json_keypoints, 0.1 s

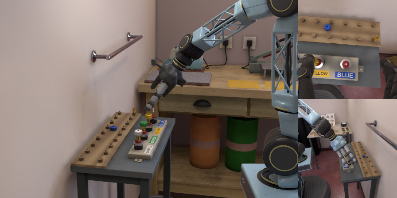R 506 -361 111, 56 -8 -83, -15 -99 -1, 152, tips 0 -92 176, 30 123 159, 0 90 178, -30 124 157. Camera 495 1294 607, 2 -96 -28, -100 -2 0
{"arm": {"points": [438.8, -351.8, 209.8, 518.9, -276.3, 111.3, 493.0, -446.6, 110.4], "thumb": [0.0, -92.0, 176.4], "index": [30.3, 122.7, 158.8], "middle": [0.0, 89.8, 178.0], "ring": [-30.3, 124.2, 157.3]}}

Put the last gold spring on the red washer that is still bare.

{"arm": {"points": [438.8, -351.8, 211.7, 518.9, -276.3, 113.2, 493.0, -446.7, 112.3], "thumb": [0.0, -89.0, 175.4], "index": [30.3, 124.4, 157.3], "middle": [0.0, 85.8, 178.0], "ring": [-30.3, 123.6, 157.5]}}
